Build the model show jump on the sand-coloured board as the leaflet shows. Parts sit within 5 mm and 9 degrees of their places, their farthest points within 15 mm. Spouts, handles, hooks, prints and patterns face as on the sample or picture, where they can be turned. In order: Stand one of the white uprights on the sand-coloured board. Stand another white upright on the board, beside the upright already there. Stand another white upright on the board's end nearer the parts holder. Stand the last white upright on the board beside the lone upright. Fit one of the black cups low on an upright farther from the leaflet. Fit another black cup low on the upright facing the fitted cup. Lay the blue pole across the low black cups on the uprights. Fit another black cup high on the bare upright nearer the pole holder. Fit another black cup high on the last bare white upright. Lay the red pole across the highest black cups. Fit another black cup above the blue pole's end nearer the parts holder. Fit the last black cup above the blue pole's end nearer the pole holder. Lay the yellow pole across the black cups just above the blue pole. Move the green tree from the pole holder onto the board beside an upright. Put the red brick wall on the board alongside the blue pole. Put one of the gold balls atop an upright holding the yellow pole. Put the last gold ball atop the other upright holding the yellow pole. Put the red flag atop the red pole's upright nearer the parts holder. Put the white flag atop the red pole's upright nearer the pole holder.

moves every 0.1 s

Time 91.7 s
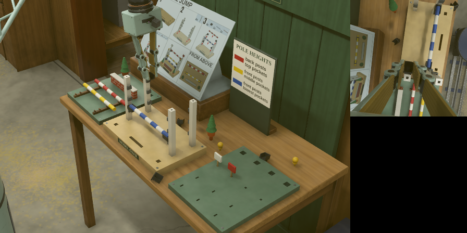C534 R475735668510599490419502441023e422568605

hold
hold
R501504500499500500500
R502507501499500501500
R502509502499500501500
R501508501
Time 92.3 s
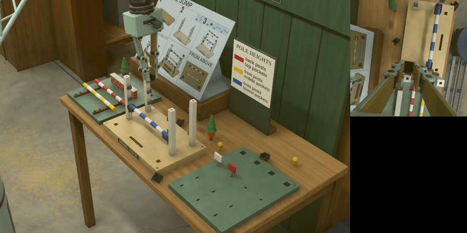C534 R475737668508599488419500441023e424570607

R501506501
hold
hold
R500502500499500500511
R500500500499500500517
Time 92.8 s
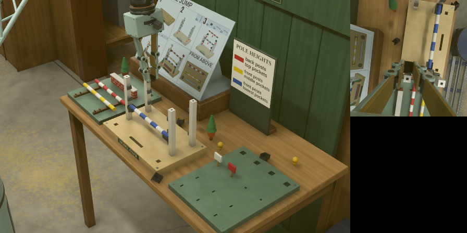C534 R476737668508599488419500441023e424570607

hold
hold
hold
hold
hold
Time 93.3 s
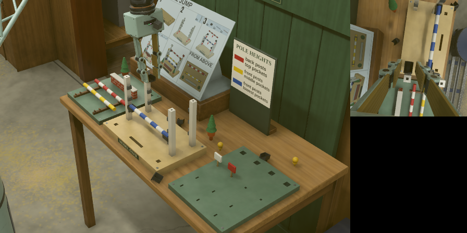C534 R476737668508599488419500441040e424571607

R501493499
R503487496
R508482490500501500500
R514483484500502500500
R520492479500505500500
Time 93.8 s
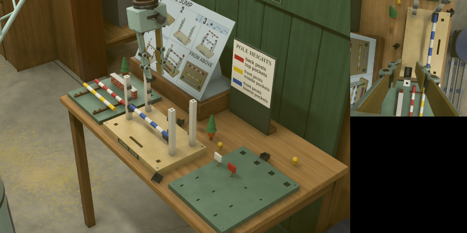C534 R480730663509599488418500443040e424566602

R526503477499509500500
R533513475499513500500
R538517472499516500500
R541519470499517499500
R541520471498517499500
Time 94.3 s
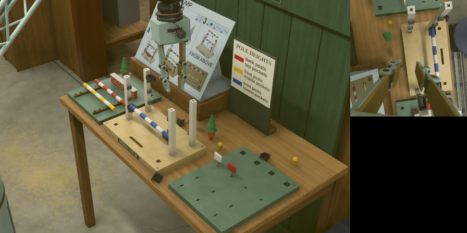C534 R500737648504599485406499467040e439571597

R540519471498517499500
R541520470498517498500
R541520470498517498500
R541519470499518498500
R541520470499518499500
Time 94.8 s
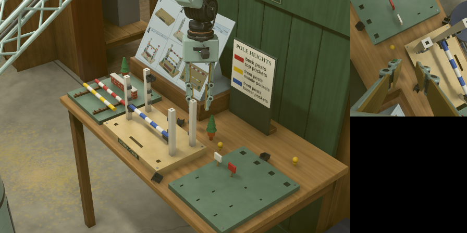C534 R522748631498598481400499501040e457583590

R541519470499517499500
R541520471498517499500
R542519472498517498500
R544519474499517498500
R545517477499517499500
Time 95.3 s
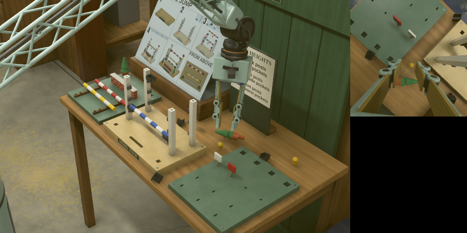C534 R545758616491598480406499534040e475599582

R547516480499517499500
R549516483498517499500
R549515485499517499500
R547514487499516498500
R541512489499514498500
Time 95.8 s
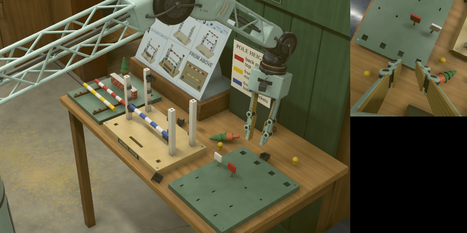C534 R571766606484597481422499563040e492625573

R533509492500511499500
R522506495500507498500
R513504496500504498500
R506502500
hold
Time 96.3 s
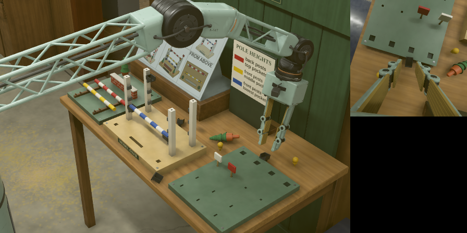C534 R580769604482597483429499570040e498640569

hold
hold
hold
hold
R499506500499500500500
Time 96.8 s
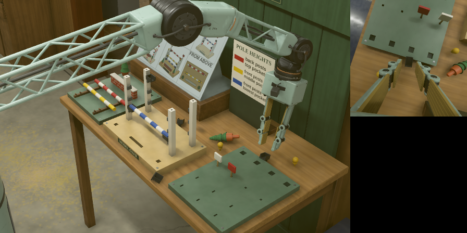C534 R580768604483597483429500570040e498639569

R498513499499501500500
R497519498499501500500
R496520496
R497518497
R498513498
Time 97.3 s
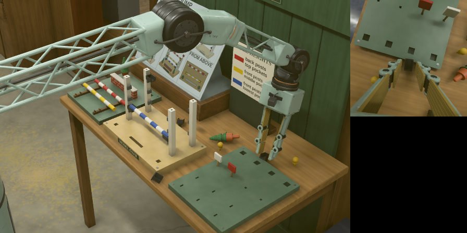C534 R578778603482597482429501571040e498644570

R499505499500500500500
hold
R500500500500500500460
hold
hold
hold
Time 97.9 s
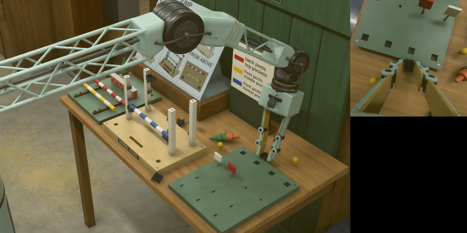C534 R578779602482597481429501571026e498645570

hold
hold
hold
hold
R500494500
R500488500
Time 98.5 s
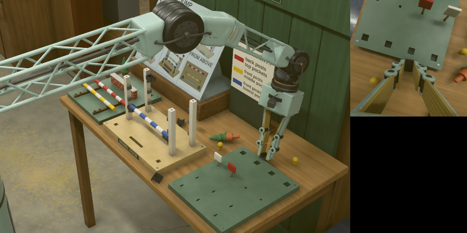C534 R578778602482597481429501571023e498644570

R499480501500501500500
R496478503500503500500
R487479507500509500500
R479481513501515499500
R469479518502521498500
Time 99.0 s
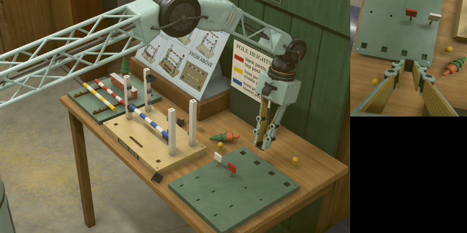C534 R573768606482597485440501580023e495630570

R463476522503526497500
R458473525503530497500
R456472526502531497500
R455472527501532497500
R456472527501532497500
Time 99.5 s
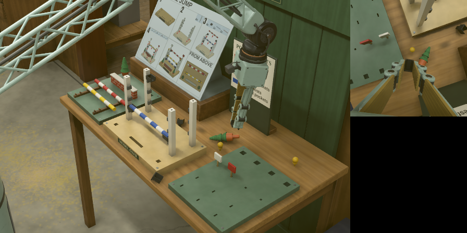C534 R550754620487599497491501600023e481599573

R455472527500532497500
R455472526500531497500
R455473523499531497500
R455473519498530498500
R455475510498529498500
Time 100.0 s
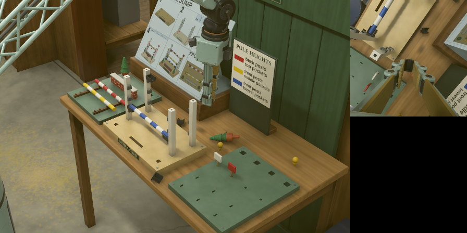C534 R526739633496600502549500587023e460574578

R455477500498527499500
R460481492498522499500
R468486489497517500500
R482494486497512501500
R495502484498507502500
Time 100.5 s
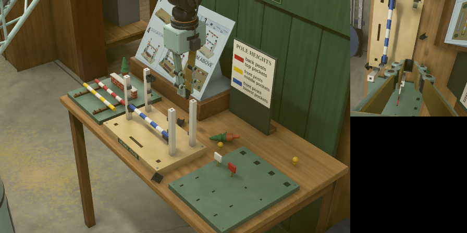C534 R506730629501600500579499562023e445559576

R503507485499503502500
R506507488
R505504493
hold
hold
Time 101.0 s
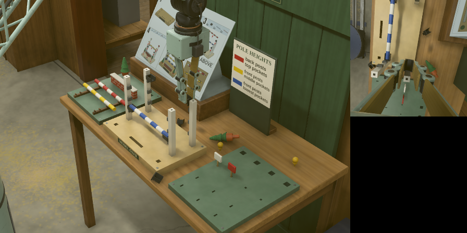C534 R508732624499600499580501560023e448560574

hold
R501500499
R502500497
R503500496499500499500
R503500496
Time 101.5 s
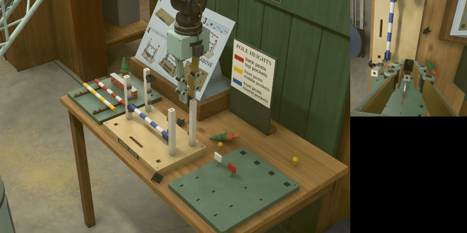C534 R509732623500600499580501560023e448560574

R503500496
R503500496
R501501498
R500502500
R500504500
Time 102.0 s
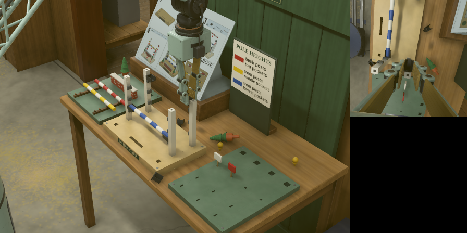C534 R510733622500600498580501560023e449560574

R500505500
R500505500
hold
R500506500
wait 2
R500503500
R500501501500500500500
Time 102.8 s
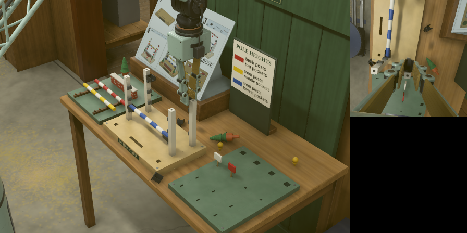C534 R510733622500600498580501560023e449560574

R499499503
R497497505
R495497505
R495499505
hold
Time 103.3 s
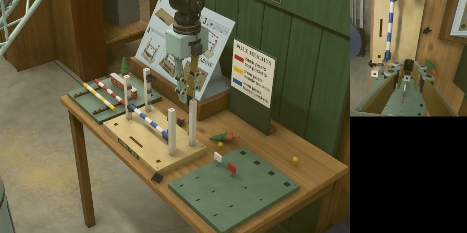C534 R508732624501600498580501560023e447560575

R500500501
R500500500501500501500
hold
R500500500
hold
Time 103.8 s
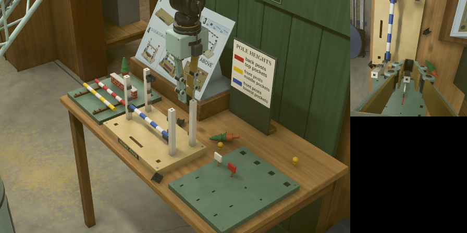C534 R508732624500600499580501560023e448560575

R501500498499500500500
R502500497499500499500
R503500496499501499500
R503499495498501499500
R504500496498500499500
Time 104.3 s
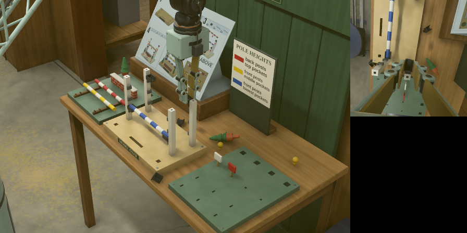C534 R509732623501600497581501559023e448560575

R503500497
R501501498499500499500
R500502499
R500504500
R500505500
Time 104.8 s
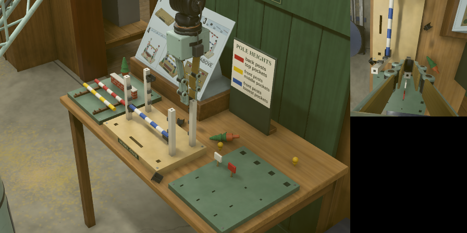C534 R510733622502600495581501559023e448560575

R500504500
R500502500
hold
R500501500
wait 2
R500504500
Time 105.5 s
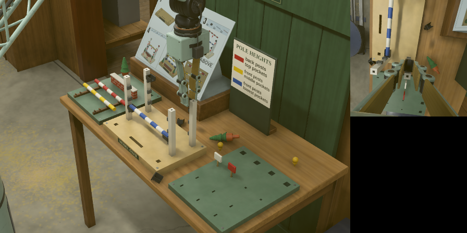C534 R510734622502600495581501559023e449561576

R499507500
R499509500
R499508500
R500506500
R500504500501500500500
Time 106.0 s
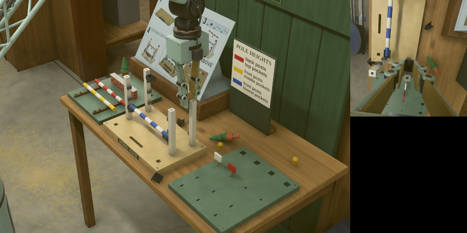C534 R510736622502600495581501559023e449562577

hold
hold
R500502500500500500511
R500500500500500500517
hold
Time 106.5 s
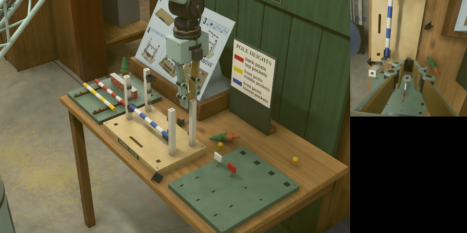C534 R510736622503600495581501559027e449562576

hold
hold
hold
hold
R498494502
R496488506
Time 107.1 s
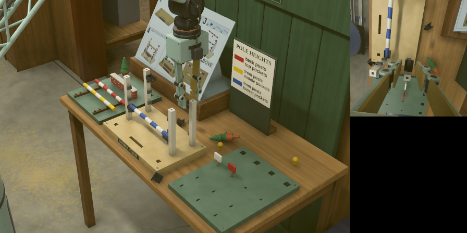C534 R509735622502600495581501559040e449561576

R490482513
R484479522
R477478530500500500500
R473478535
R470482538
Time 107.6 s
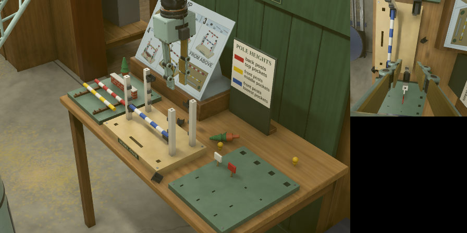C534 R498723637503600495581500559040e438556580

R467486538501500501494
R465491537
R464493537
R464494538
R464496537502500502500
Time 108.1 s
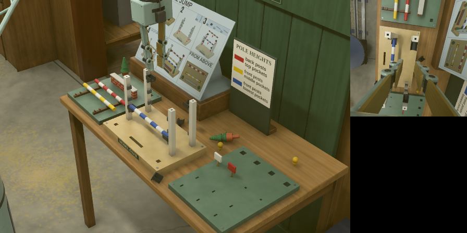C534 R479718658503600496581500559034e425555590

R464500536
R464506537
R464514536
R467521533502500501500
R470527531
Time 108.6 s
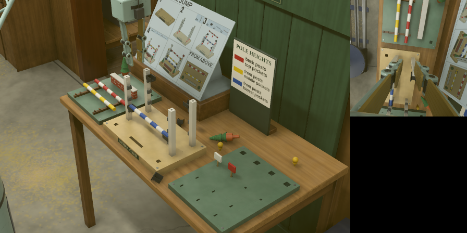C534 R460725678502600497581500559034e416560602

R471532530
R473536528502500502500
R474537526
R475538525
R475539526
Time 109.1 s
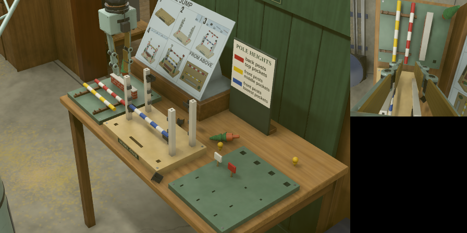C534 R445745693500600497581501559034e411575618

R475539526
R476538525503500500500
R477535524
R480531520
R486523515502499501500
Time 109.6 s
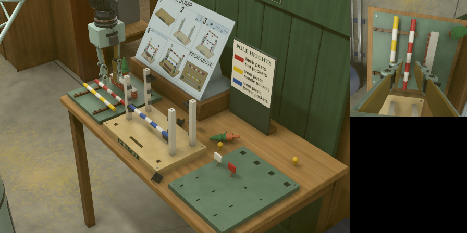C534 R433764706501600498581501559034e405591631

R492514508
R497506504
hold
hold
hold
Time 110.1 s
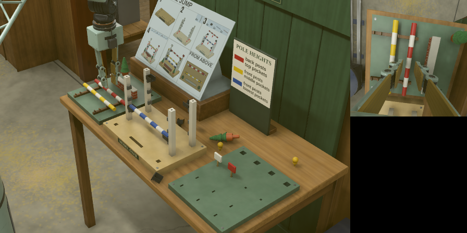C534 R431766707500600499581500559034e404594633

R500506500
R500513499
R500520500
R501521500501501500500
R500518500
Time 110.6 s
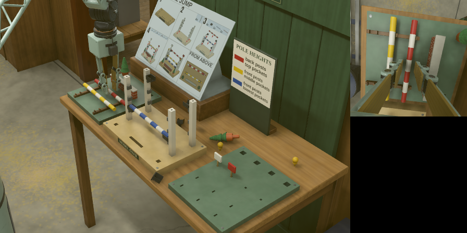C534 R431775707500600500581501559034e405599635

R500513499
R500506500
hold
hold
R500500500500500500466
R500500500
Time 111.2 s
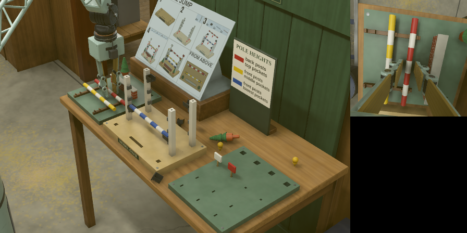C534 R431777707500600500581500559034e406601636

hold
hold
hold
hold
hold
hold
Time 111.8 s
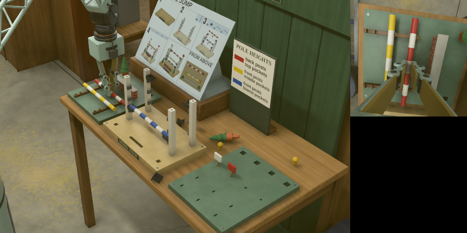C534 R431777707500600500581500559013e406601636

R500495500
R500488500
R501479498
R504472496
R511465489
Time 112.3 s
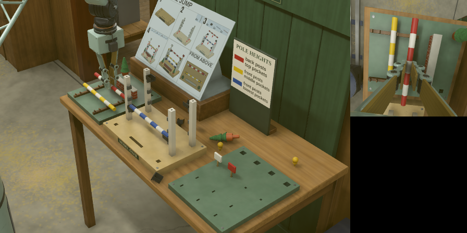C534 R433767706500600501581499559013e405595633

R518461483
R522458479
R522459478
R522459478
R523459478
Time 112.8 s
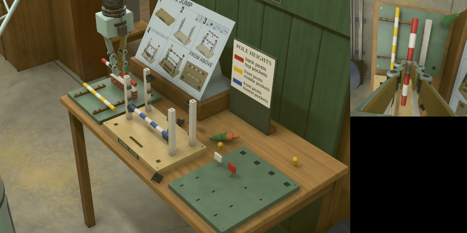C534 R444744694500600502581499559013e410576619

R524459477
R525461476
R527466473
R530472470
R534480467
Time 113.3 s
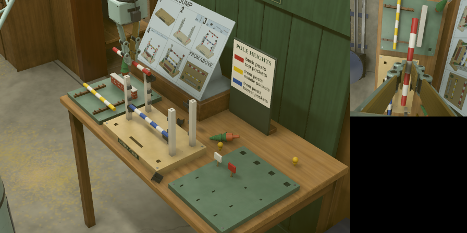C534 R459725679500600501581499559013e415562604

R536486465
R537491464
R537495464
R537498464
R536500464
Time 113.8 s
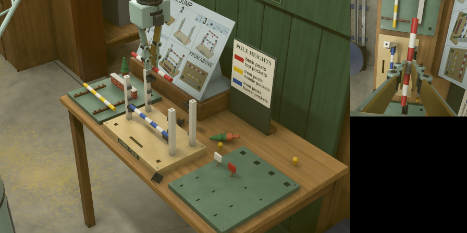C534 R479722659499600501581500559013e426556591

R534503465
R532505469
R525510476
R518514483
R509515491499500499500
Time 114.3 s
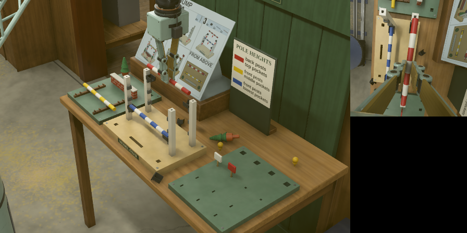C534 R493727645499600501581501559013e436558584

R502512497
R499507500
hold
hold
hold
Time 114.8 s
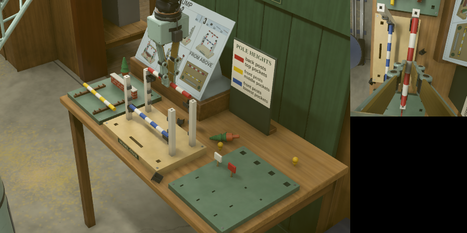C534 R493729645499600500581500559013e437559585

R500504500
R500508500
R501511500
R500511500501500500500
R500510500
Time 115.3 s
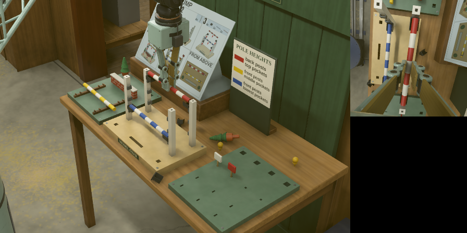C534 R493734645499600501581500559013e439562586

R500508499
R500506500
R500505500
hold
hold
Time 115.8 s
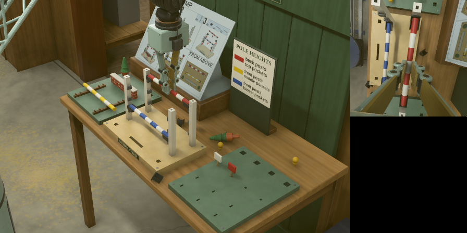C534 R493737645499600501581500559013e440563587

hold
hold
R500500500500500500512
hold
hold
hold
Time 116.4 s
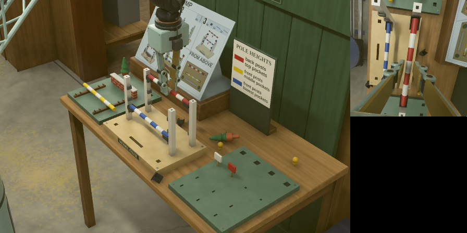C534 R493737645499600501581500559026e440563587

R500500500500500500506
hold
hold
hold
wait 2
R500493500
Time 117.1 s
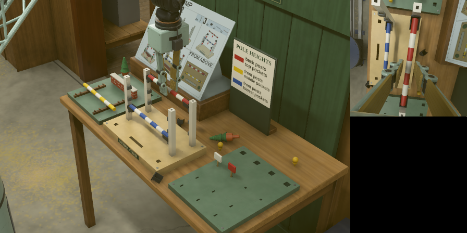C534 R493737645499600501581500559032e440563587

R500486500
R502479501
R505477504499502500510
R512485509498506499500
R519497515497510498500
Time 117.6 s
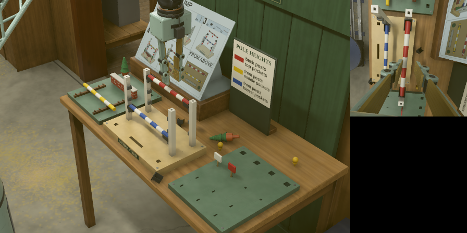C534 R496727648501600499584500554040e438560585

R526508521496514498500
R530512523495516498500
R526518521495517497500
R518525519495517497500
R509531515495517497500
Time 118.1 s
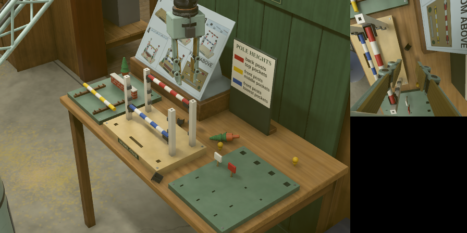C534 R509736659501599489597502525042e445578597

R504537512495517497500
R498541509495517497500
R494543508495517498500
R493544507495517499500
R493543506495517499500
